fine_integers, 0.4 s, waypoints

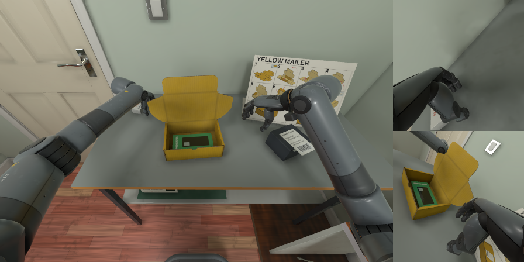R 554 -216 151, 7 7 -99, 77 63 10, 60, tips 17 9 124, 27 85 125, 6 85 125, -16 85 121. L 779 247 26, 3 1 -100, -97 26 -2, 50, tips 16 -13 124, 27 -80 125, 6 -80 125, -13 -40 67. Base. Head 0 47. Camera 130 0 554, 68 0 -73, 0 -100 0
55358,-21594,15109,13362,28046,1479,5962,1665,884,12373,2703,8493,12488,560,8498,12489,-1599,8488,12071,77928,24676,2650,-18932,24710,-99,5028,1639,-1329,12372,2653,-7972,12490,560,-8042,12467,-1311,-4042,6718,0,0,0,-3,8202

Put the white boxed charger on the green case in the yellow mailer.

55347,-21579,15116,13361,28045,1479,6007,1647,849,12413,2700,8513,12488,560,8516,12492,-1598,8493,12066,79450,28197,6486,-19024,23983,-1024,8762,1633,684,12383,2803,-9998,12504,560,-10101,12477,-1313,-4042,6730,0,1,0,-7,8202
